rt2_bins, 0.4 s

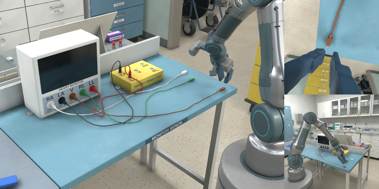R 512 -178 59, 22 -47 -85, 95 29 9, 17. Base. Camera -603 820 805, 76 -40 -50, -45 -89 3

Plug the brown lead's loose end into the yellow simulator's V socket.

0 125 130 111 126 128 126 207 128 128 128
